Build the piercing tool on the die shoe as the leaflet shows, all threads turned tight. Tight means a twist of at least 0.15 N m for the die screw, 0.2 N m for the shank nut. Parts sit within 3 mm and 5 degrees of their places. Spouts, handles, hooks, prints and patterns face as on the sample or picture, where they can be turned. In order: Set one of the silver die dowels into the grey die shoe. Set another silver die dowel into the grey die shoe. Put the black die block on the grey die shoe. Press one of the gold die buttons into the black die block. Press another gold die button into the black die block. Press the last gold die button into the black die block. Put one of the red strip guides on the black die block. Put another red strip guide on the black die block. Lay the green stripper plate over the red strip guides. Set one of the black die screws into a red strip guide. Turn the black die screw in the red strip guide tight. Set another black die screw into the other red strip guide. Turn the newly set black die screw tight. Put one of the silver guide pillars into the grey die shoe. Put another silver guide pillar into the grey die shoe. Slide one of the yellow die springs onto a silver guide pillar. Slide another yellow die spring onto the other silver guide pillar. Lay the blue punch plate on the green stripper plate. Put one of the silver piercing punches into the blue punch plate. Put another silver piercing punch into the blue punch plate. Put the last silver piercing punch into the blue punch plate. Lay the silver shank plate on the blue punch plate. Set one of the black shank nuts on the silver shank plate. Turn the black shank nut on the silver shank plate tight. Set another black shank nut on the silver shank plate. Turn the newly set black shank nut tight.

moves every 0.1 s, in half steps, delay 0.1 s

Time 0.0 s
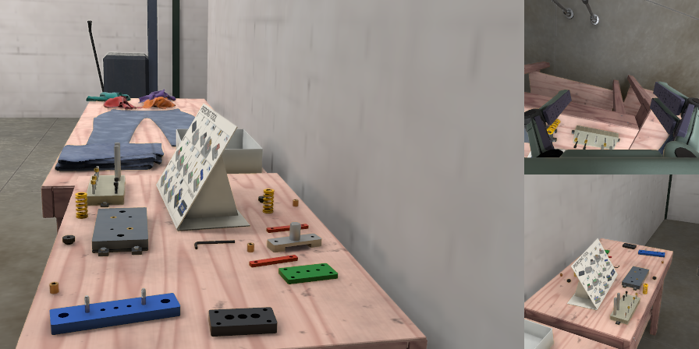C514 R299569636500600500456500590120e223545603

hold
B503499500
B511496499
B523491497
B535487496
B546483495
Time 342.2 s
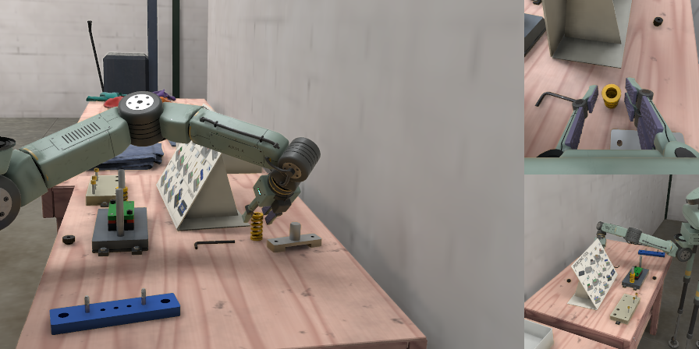C514 R499605576469570564590500544044e434551567

R500434500490504500500e484460491
R499454502480508498500
R499474502472512497500
R499490502466514496500
R500500500465514494500
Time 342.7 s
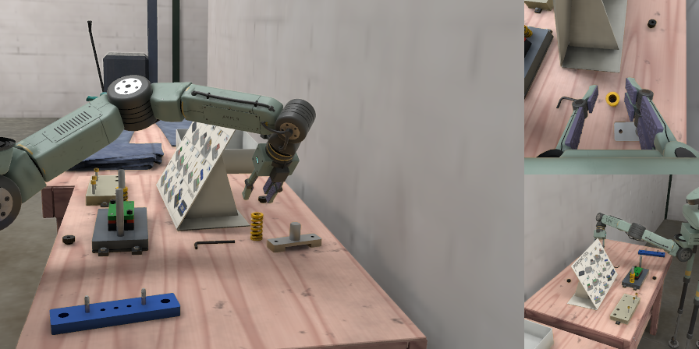C514 R499593576473580554592505538044e429543567

R499504502466514493500
R499502502466516493500e464504536
R498500503464518492500
R498500503465518490500
R498502503467518488500
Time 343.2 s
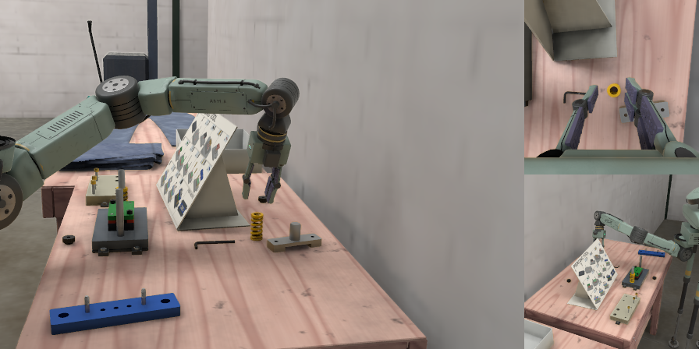C514 R499593576485594530597508522044e421544576

R500502503468518490500
R500504500469518488500e469520530
R500508500472516487500
R499518502478512489500
R500528500485508494500
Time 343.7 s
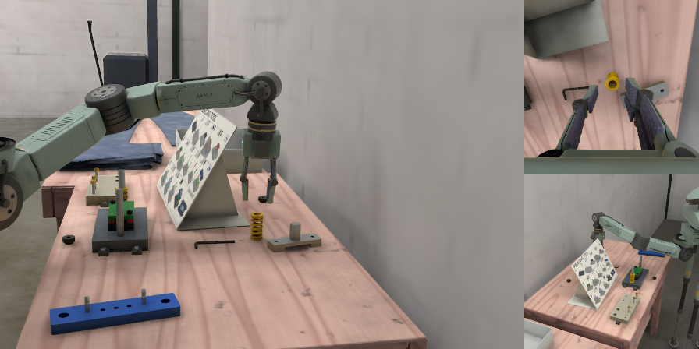C514 R499594576499600504600501505044e412549585

R501530498
R500522500
R500512500
R500506500
R500502500
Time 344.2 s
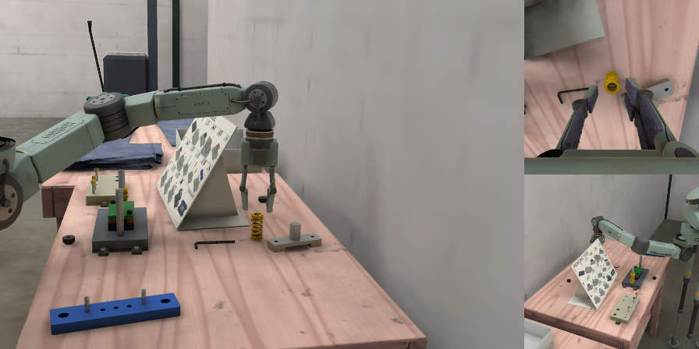C514 R499600576500600500600500503044e410554588

hold
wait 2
R500510500
R500520500
R500536500e495510507
R500544500
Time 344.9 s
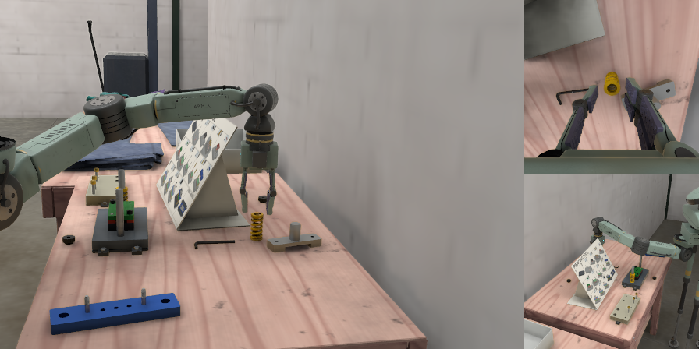C514 R499602576500600500600500503044e410556589

R500540500
R500528500
R500514500
R500504500
hold
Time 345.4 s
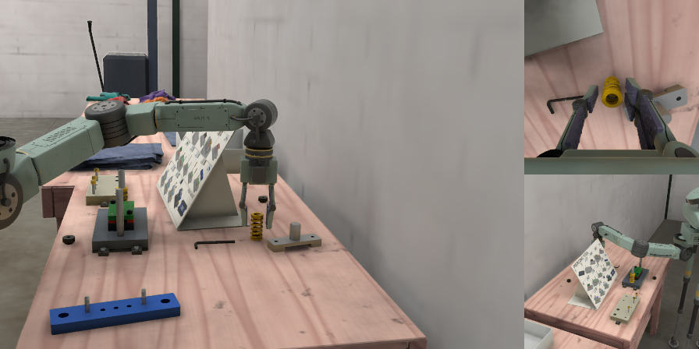C514 R499610576500600500600500503044e410559590

R500500500500500500481
hold
hold
hold
hold
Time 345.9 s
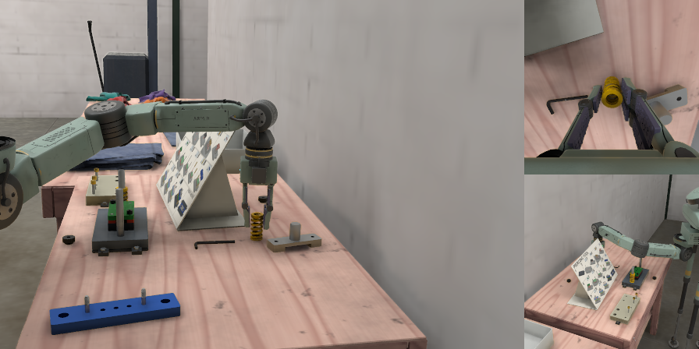C514 R499610576500600500600500503029e410559590

R500500500500500500494
hold
hold
R500498500
R500490500
R500478500
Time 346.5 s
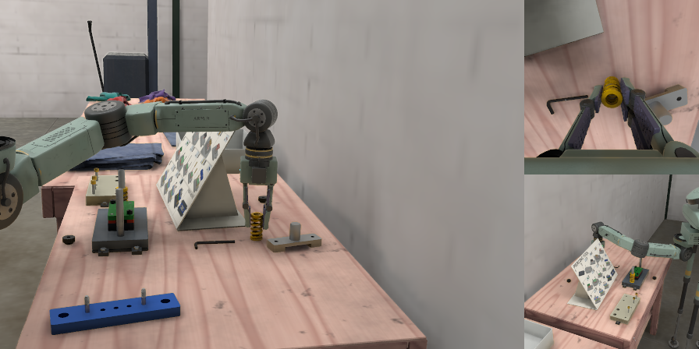C514 R499610576500600500600500503028e410559590

R500456500
R500436500e502468487
R500424500e503458482
R500420500e507460480
R500418500e510464480
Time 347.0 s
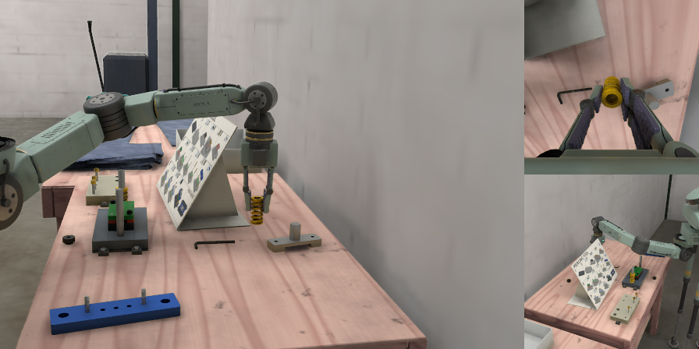C514 R499598577500600500600500503028e410553588

R500416500e511464478
R498418499e512464477
R497420498e507464476
R482430497e493466485
R464440492e475470497
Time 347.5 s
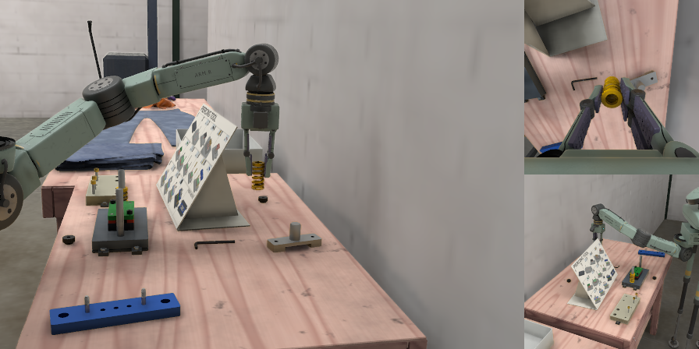C514 R498577576500600500600500503028e412544582

R440462484e450478516
R422480479e430484526
R409494477e416490531
R400498475e410494529
R397500473e408496525
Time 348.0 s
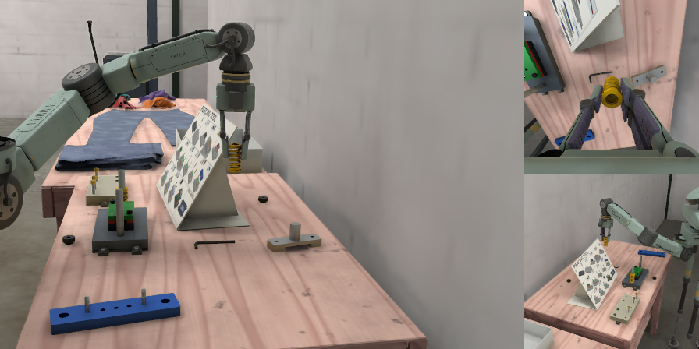C514 R485568573501600501600499503028e398538586

R392500472e408498523
R392500472e408500518
R395500472e412504513
R395500472e413508509
R397500473e413510505
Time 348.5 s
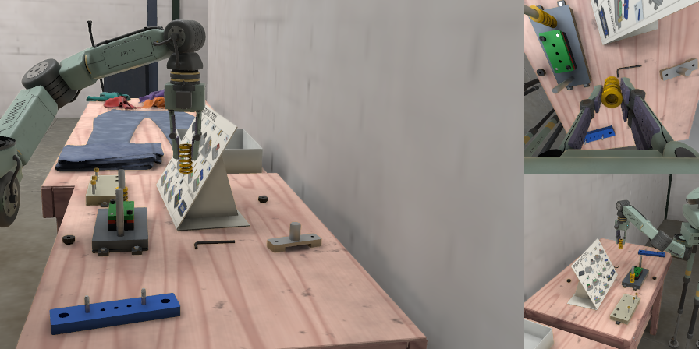C514 R455568565501600501600499503028e374538591

R397500473e414512500
R401500474e420516499
R413502477e430518499
R430504482e442516498
R452514488e460516498
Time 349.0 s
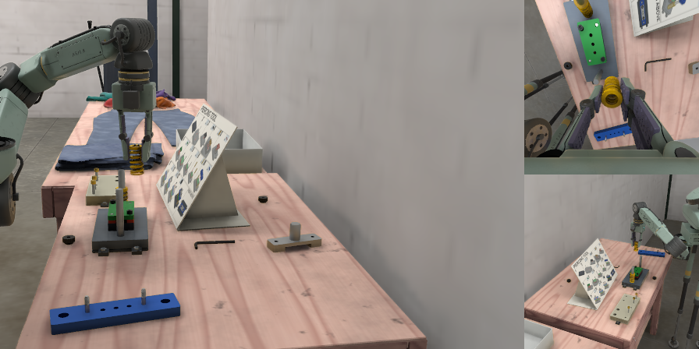C514 R432568559501600501600499503028e353541592

R471524492e474518501
R488524496e488514504
R496518499
R500510500
R500506500
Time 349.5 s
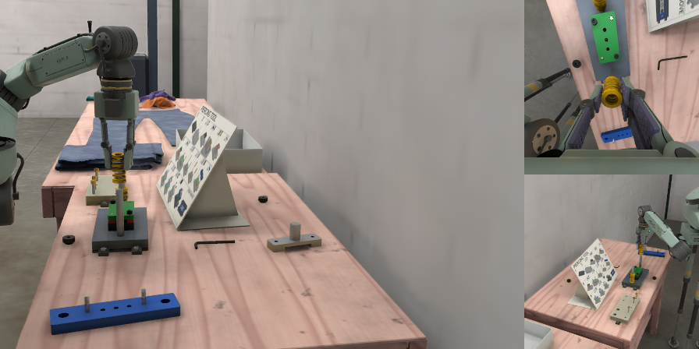C514 R423572557500600500600500503028e347545592

hold
hold
R500500500
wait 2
R500502500
R500506500
R500510500
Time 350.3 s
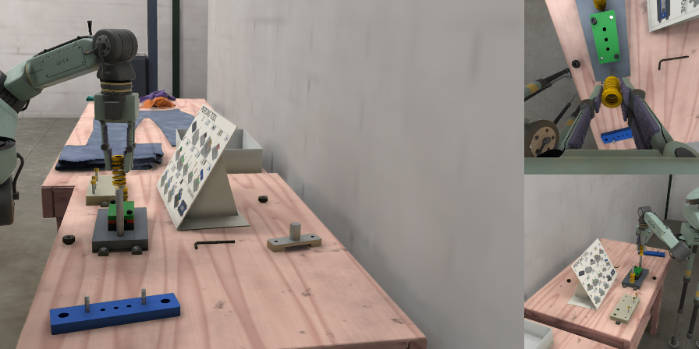C514 R423573557500600500600500503028e346545592

R500510500
R500510500
R500510500
R500510500
R500510500
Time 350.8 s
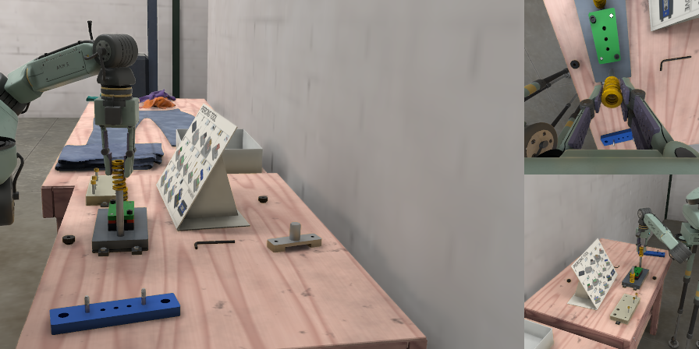C514 R423576557500600500600500503028e346547593

R500510500
R500508500
R500506500
hold
hold
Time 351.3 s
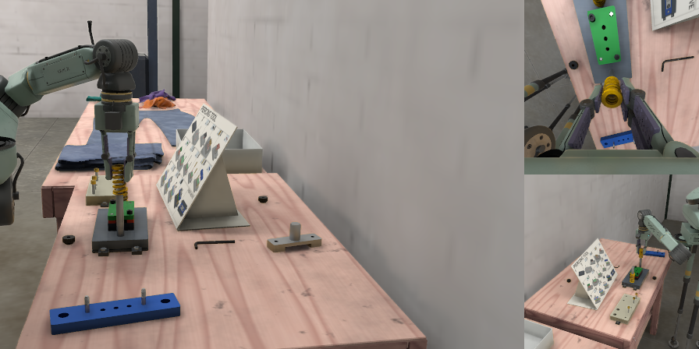C514 R423579557500600500600500503028e346548593

R500500500
hold
R500504500
R500510500e496500499
R500524500e494508501
R500540500e491518506
R500556500e491528509
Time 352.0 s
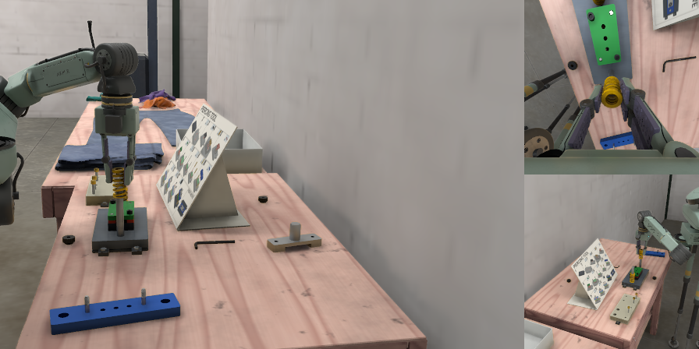C514 R423581557500600500600500503028e345549593

R500568500e493532510
R500572500e493534510
R500564500e493532510
R500548500e495524507
R498532499e495516504
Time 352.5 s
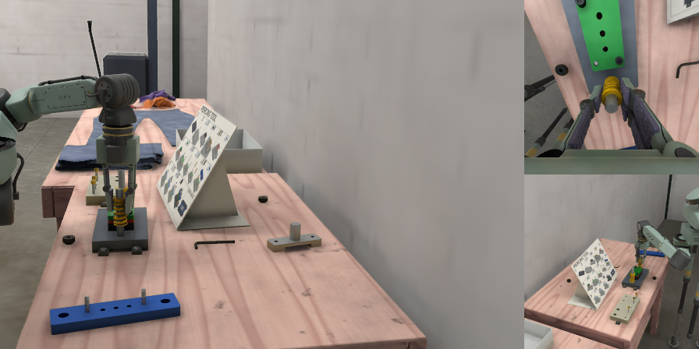C514 R423598557500600500600500503028e344557596

R500518500e497506500
R500508500
R500504500500500500510
R500500500
hold
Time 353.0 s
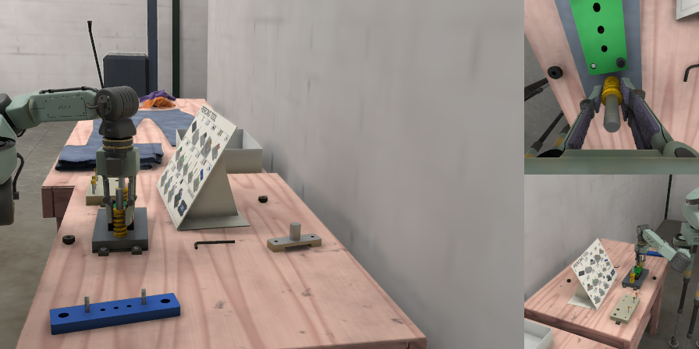C514 R423603557500600500600500503029e343559596

hold
R500494500
R500484500
R500468500500500500534
R500452500
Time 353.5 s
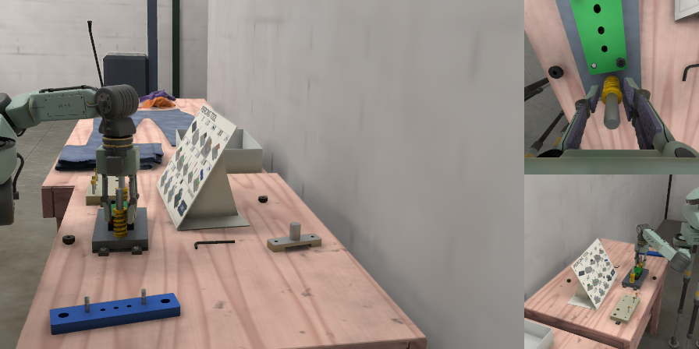C514 R423602557500600500600500503038e344558596

R501450496500504500500
R502460487500510500500e512478496
R506476470500518500500e524480500
R510490451500528500500e540486506
R514498432499536502500e557486509
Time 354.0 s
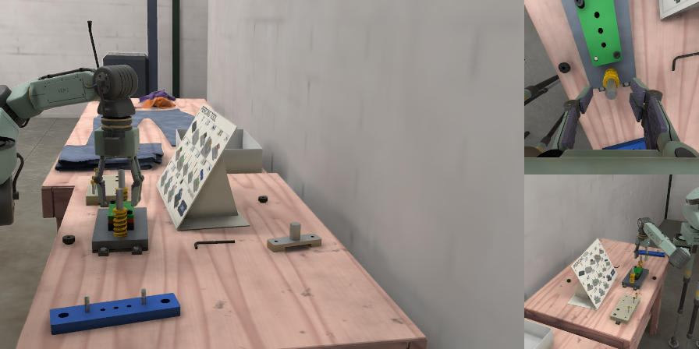C514 R424591554501600500600499496065e347553596

R518502417499540502500e574480506
R520502406500540500500e588474501
R520500399500538500500e598470496
R521502397498540499500e604468488
R521508395498540499500e613472482
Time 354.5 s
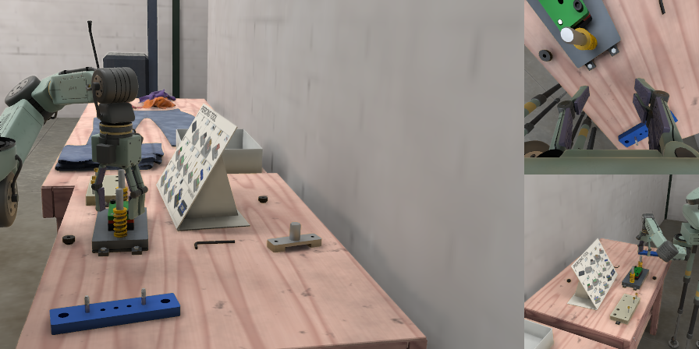C514 R428591532500600501593500463072e367547596

R520516399497540500500e632500481
R520522399497540500500e640512472
R521528397497540500500e650528462
R521534395498540499500e643518444
R521536397498540499500e627512436
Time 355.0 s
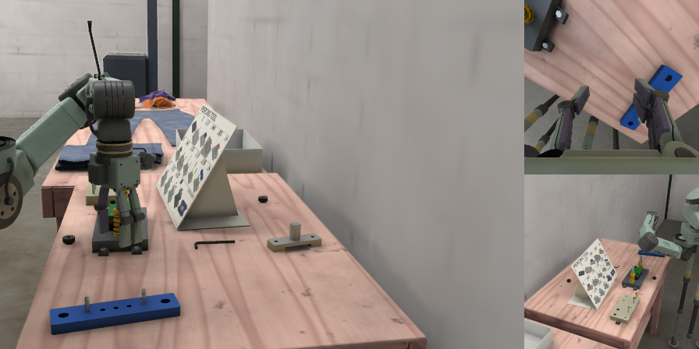C514 R433595508500600500576500435072e401546589

R522536400498540499500e625528427
R520532413498538499500e609538430
R515530430498536499500e580528436
R512528449498530499500
R508530469498522499500
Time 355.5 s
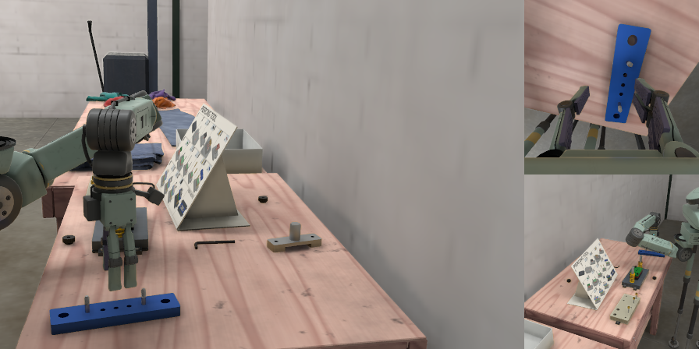C514 R438604482500600500546501411072e431551571

R504530483498512499500
R502524494
R501514498
R500508500
hold
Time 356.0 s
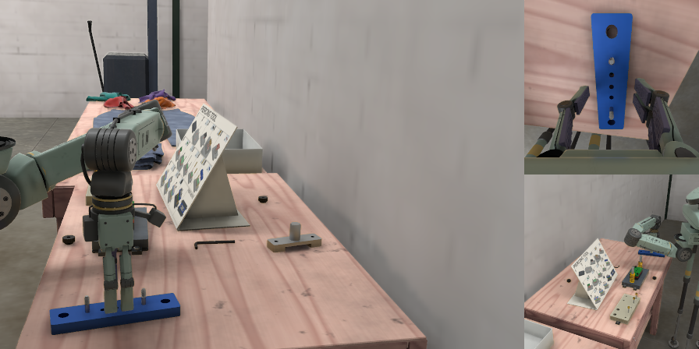C514 R439611477500600500536500407072e436555567

R500502500
hold
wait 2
R502504501
R502512501
R502522501
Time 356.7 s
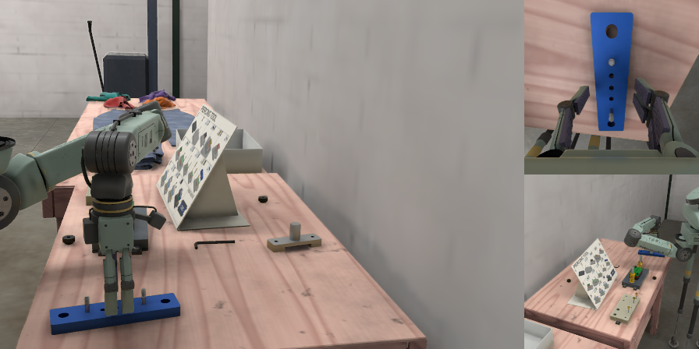C514 R439612477500600500536500407072e436555567

R500528500e502506501
R500526500
R500516500
R500508500
hold
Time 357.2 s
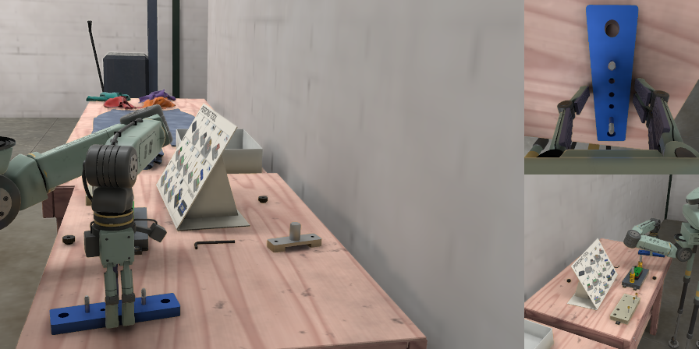C514 R439617477500600500536500407072e436557568

hold
R500500500500500500477
hold
hold
hold
hold
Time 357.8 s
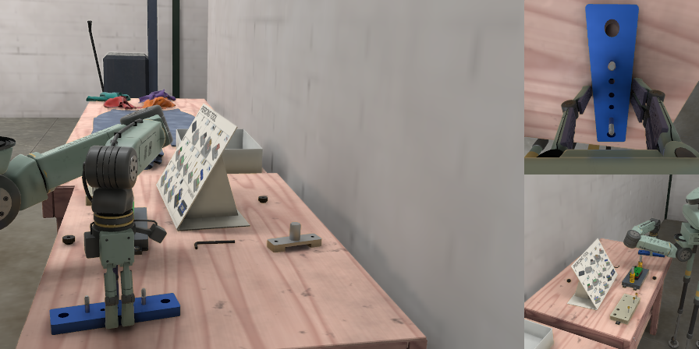C514 R439618477500600500536500407061e436558568

hold
hold
hold
R500500500500500500490
hold
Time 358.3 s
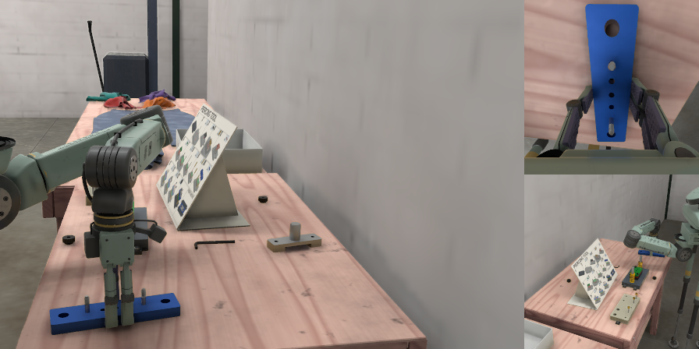C514 R439618477500600500536500407056e436558568

R500498500
R500490500
R499478502500498500500
R497452510500494500500
R497426522500486500500e469464520
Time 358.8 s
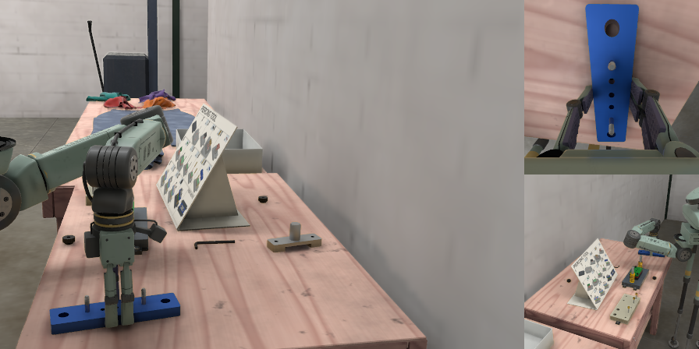C514 R439617477500600500536500407056e436557568

R493404541500476500500
R488404558500470500500
R485410573500466500500
R482420580500466500500e415482560
R481424585500468500500e409486558
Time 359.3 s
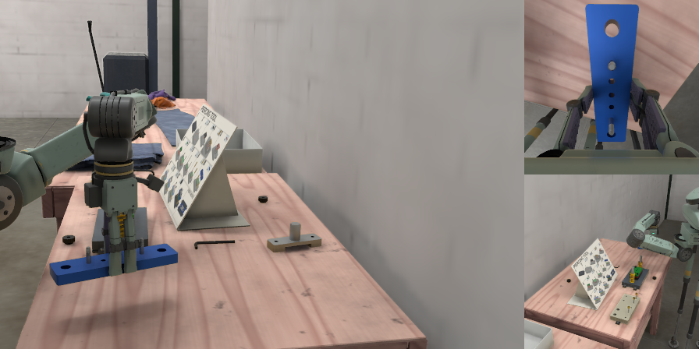C514 R437597489500600500556500417056e423551578

R482426588501468498500e411494552
R482426590503468500500e412496548
R481432592502468501500e409502545
R479442598500464500500e384494542
R477456604500462500500e370492535
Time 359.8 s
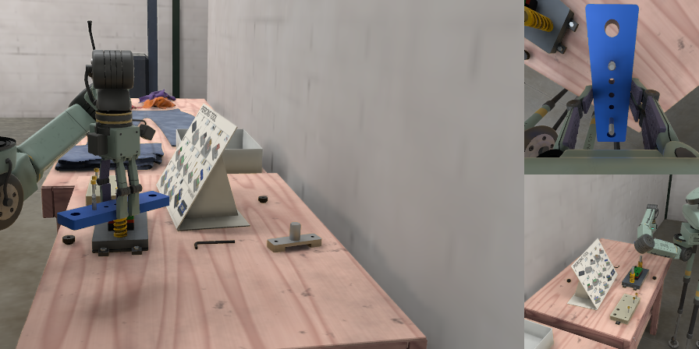C514 R432580512500600500577500436056e400550591

R477470609502462501500e357488526
R477484609502462501500e356490513
R478490610502460501500e355488500
R477490611500458500500e367494491
R477490609501460498500e380488479
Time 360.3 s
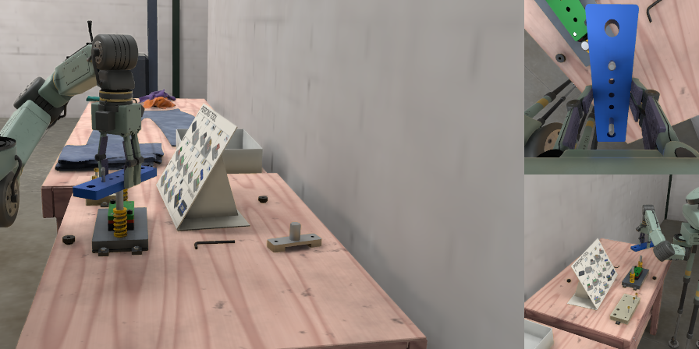C514 R427576540500600499594500466056e365548596

R478490607503462500500e403492478
R479488605502462501500e423498480
R480490601500460500500e427482468
R482492583501464498500e442478468
R486492564503466500500e460484477
